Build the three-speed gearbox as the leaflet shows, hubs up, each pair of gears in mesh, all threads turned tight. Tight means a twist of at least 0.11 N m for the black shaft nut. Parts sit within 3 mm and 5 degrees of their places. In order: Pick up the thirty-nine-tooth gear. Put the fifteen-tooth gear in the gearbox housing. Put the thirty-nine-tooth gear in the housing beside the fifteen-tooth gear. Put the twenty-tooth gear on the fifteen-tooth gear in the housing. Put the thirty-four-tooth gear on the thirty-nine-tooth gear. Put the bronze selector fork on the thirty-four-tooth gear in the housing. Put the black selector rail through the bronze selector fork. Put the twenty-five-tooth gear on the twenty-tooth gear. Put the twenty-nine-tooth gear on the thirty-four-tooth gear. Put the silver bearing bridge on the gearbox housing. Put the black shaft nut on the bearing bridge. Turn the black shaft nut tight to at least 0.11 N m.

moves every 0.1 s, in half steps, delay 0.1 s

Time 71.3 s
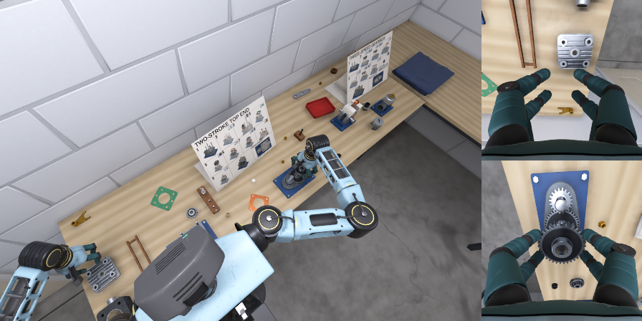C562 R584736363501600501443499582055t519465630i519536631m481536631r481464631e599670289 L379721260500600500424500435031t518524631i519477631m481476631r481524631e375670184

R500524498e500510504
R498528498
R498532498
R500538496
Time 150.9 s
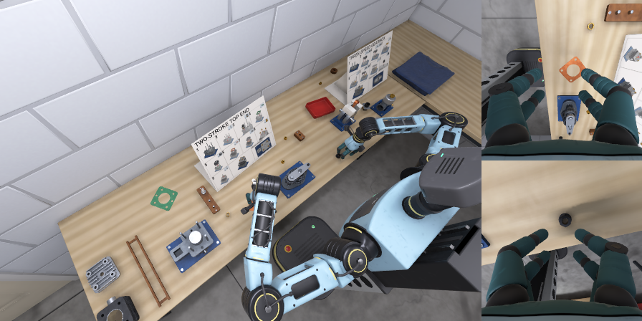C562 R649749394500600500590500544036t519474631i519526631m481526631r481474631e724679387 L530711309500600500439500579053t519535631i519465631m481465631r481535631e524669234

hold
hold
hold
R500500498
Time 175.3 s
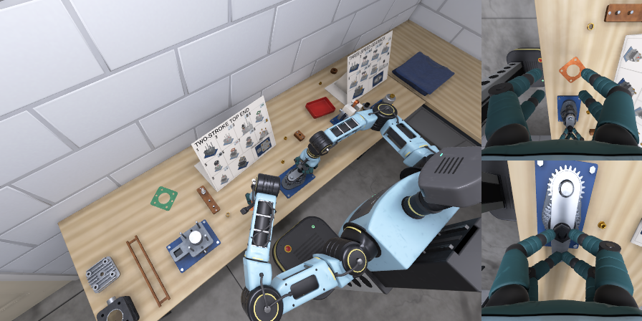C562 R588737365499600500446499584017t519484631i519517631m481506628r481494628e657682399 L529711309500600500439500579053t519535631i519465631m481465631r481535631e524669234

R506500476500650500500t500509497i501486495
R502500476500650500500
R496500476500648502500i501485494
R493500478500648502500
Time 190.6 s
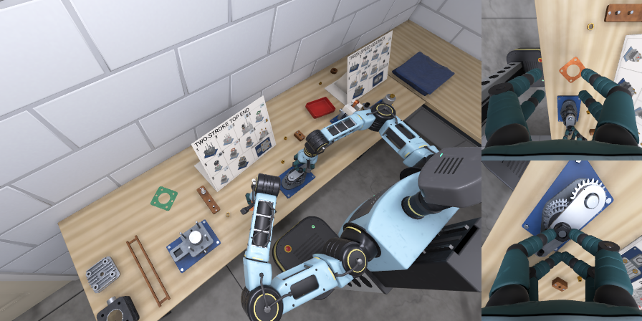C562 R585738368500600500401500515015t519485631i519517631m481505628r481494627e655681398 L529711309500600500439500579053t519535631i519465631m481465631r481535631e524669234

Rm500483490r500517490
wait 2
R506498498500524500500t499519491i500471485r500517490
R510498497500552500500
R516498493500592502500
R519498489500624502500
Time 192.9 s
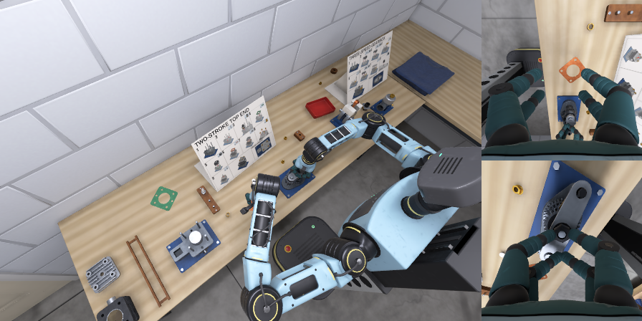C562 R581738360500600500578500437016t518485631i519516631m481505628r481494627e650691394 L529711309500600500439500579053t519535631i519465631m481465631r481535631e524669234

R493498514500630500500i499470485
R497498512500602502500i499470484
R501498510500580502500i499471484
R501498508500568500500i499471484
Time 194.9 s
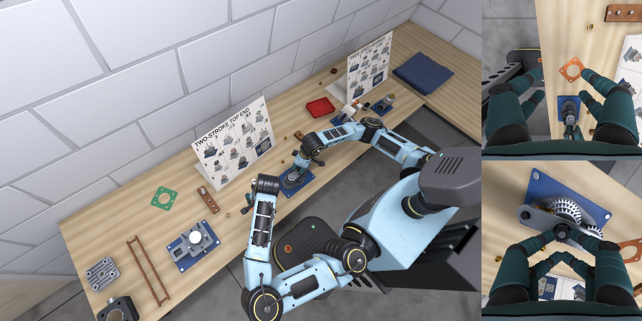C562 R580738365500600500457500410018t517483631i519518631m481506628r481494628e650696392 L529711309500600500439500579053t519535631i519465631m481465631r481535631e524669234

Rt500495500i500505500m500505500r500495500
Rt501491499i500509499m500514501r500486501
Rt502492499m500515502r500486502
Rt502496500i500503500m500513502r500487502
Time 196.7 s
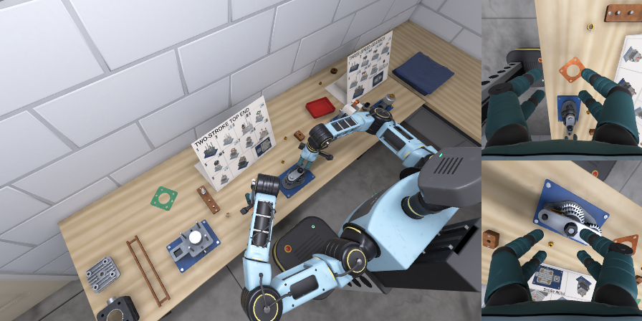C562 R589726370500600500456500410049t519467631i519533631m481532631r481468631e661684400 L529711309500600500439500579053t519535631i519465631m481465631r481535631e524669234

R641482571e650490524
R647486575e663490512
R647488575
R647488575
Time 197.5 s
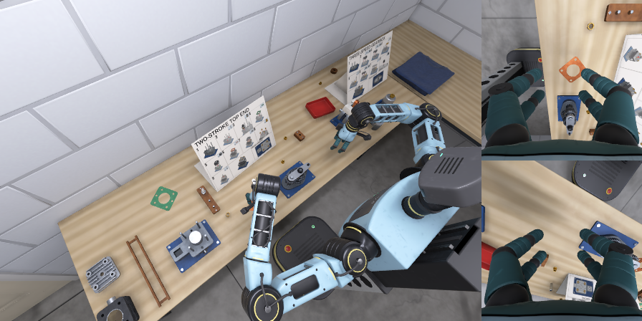C562 R632721392499600500456500410049t519467631i519533631m481533631r481468631e710679396 L530711309500600500439500579053t519535631i519465631m481465631r481535631e524669234

R568494534
R541496519
R523498509
hold
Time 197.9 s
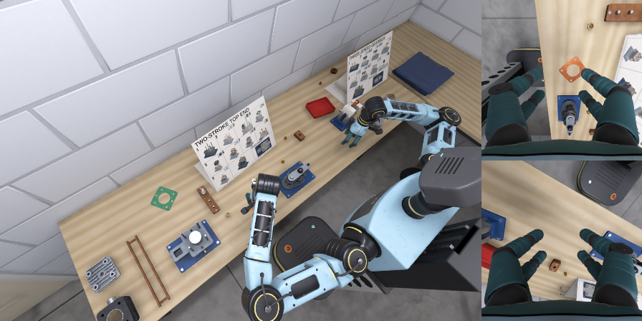C562 R642721397500600500456500410049t519467631i519533631m481533631r481468631e718677392 L530711309500600500439500579053t519535631i519465631m481465631r481535631e524669234

hold
hold
hold
hold
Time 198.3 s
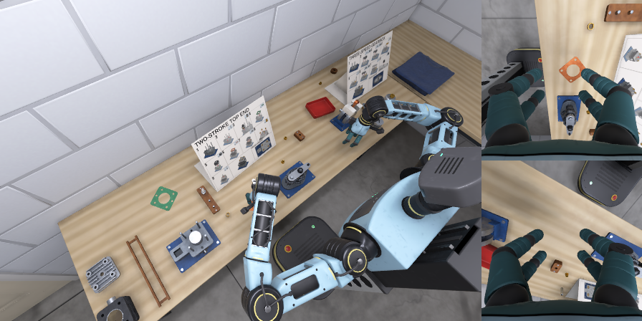C562 R643721398500600500456500410049t519467631i519533631m481533631r481468631e718677392 L529711309500600500439500579053t519535631i519465631m481465631r481535631e524669234

hold
hold
hold
hold
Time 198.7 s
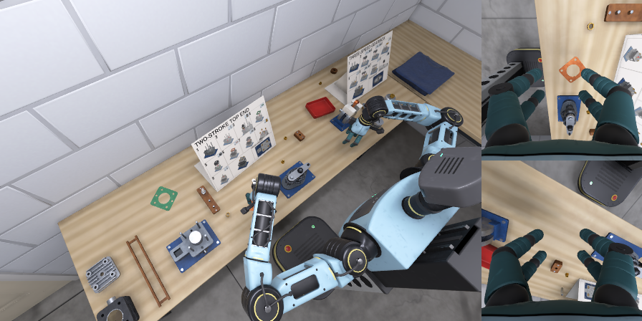C562 R643721398500600500456500410049t519467631i519533631m481533631r481468631e718677392 L529711309500600500439500579053t519535631i519465631m481465631r481535631e524669234

hold
hold
hold
hold
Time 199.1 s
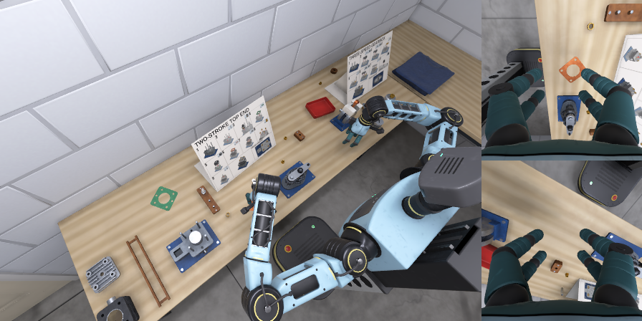C562 R643721398500600500456500410049t519467631i519533631m481533631r481468631e718677392 L529711309500600500439500579053t519535631i519465631m481465631r481535631e524669234

done
